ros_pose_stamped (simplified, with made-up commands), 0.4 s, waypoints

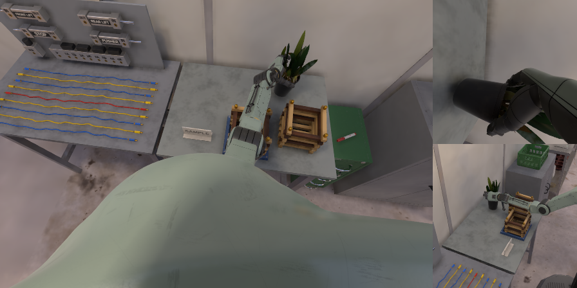R 745 -499 145, 1 -86 -51, 100 -2 5, 109, tips 25 0 150, 30 121 149, 5 135 145, -17 135 140. Base. Camera 92 -13 878, 43 -8 -90, -19 -98 0
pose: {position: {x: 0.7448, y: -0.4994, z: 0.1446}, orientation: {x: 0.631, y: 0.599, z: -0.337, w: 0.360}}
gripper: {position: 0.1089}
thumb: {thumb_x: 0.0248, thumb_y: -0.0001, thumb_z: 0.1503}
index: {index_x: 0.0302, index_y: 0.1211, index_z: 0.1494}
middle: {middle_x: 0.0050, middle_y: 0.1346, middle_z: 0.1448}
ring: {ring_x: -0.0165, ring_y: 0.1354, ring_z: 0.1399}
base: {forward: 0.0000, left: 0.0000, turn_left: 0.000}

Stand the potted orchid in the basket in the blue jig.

pose: {position: {x: 0.7300, y: -0.4844, z: 0.2199}, orientation: {x: 0.608, y: 0.623, z: -0.320, w: 0.375}}
gripper: {position: 0.0934}
thumb: {thumb_x: 0.0247, thumb_y: 0.0196, thumb_z: 0.1517}
index: {index_x: 0.0283, index_y: 0.1012, index_z: 0.1525}
middle: {middle_x: 0.0050, middle_y: 0.1343, middle_z: 0.1446}
ring: {ring_x: -0.0166, ring_y: 0.1352, ring_z: 0.1399}
